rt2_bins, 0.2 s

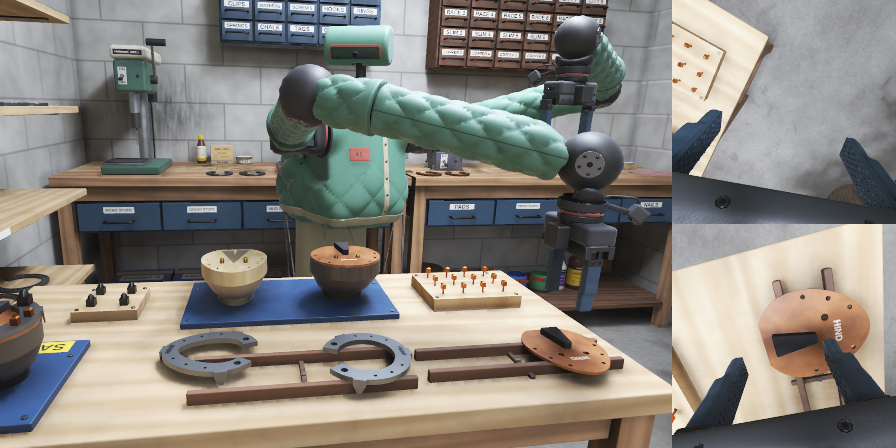R 995 -111 920, -1 0 -100, 96 -28 -1, 70. L 735 150 1140, 0 0 -100, 0 100 0, 110. Base. Camera 1479 -757 1198, -87 42 -24, 43 90 2

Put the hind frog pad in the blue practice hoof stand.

0 138 136 126 128 128 128 92 128 128 128 128 128 128 0 128 128 128
